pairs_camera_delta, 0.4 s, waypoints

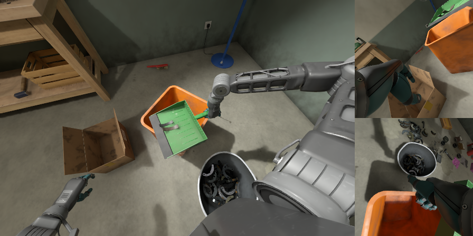R 164 -42 688, -33 -1 94, 31 95 11, 0, tips 68 94 79, 22 38 60, 5 38 62, -12 41 68. L -385 294 527, -9 29 95, -2 96 -29, 22, tips 15 -21 124, 15 -73 125, 6 -44 74, -10 -41 66. Base. Head -38 63. Camera 1156, 0 -45 -89

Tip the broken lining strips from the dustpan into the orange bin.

R: position x=+73 y=-74 z=+11 rotation rx=+2.5 ry=+6.8 rz=-0.7 thumb thumb_x=-3 thumb_y=+2 thumb_z=+0 index index_x=+0 index_y=+3 index_z=-1 middle middle_x=+0 middle_y=+2 middle_z=-4 ring ring_x=+0 ring_y=+1 ring_z=-4 | L: position x=+0 y=+0 z=+0 thumb thumb_x=+0 thumb_y=+0 thumb_z=+1 index index_x=+0 index_y=+0 index_z=+0 middle middle_x=+0 middle_y=+0 middle_z=+0 ring ring_x=+0 ring_y=+0 ring_z=-1 | base forward=+0 left=+0 turn_left=+0.0 | head pan=+0.1 tilt=+0.0
